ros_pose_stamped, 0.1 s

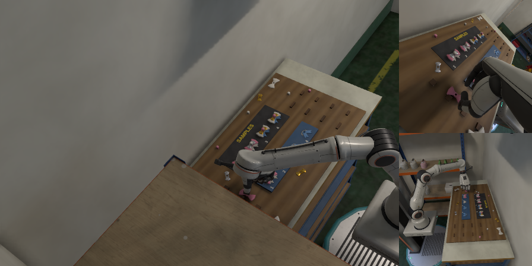R 565 329 902, -3 22 -98, 23 -95 -22, 6, tips 24 47 155, 25 87 157, 9 62 105, -14 57 94, -30 55 84. Base. Camera 72 996 2332, 45 -42 -79, -78 -62 -12
pose: {position: {x: 0.5648, y: 0.3294, z: 0.9021}, orientation: {x: -0.987, y: -0.116, z: 0.003, w: 0.109}}
gripper: {position: 0.0062}
thumb: {thumb_x: 0.0241, thumb_y: 0.0469, thumb_z: 0.1549}
index: {index_x: 0.0249, index_y: 0.0871, index_z: 0.1571}
middle: {middle_x: 0.0089, middle_y: 0.0616, middle_z: 0.1054}
ring: {ring_x: -0.0138, ring_y: 0.0572, ring_z: 0.0936}
little: {little_x: -0.0300, little_y: 0.0554, little_z: 0.0843}
base: {forward: 0.0000, left: 0.0000, turn_left: 0.000}

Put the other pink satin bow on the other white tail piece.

pose: {position: {x: 0.5678, y: 0.3408, z: 0.8941}, orientation: {x: -0.991, y: -0.050, z: 0.012, w: 0.120}}
thumb: {thumb_x: 0.0242, thumb_y: 0.0469, thumb_z: 0.1549}
index: {index_x: 0.0248, index_y: 0.0865, index_z: 0.1569}
middle: {middle_x: 0.0092, middle_y: 0.0622, middle_z: 0.1050}
ring: {ring_x: -0.0139, ring_y: 0.0566, ring_z: 0.0931}
little: {little_x: -0.0296, little_y: 0.0553, little_z: 0.0842}
